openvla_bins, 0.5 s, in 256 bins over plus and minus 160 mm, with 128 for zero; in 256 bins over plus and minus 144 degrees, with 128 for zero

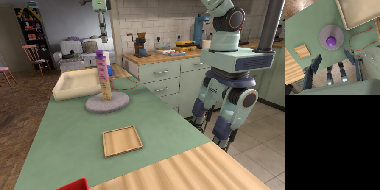R -194 -290 763, 4 90 42, -19 -41 89, 90. Base. Camera 409, -5 -91 -41

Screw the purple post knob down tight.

179 109 122 128 128 128 167 128 128 128
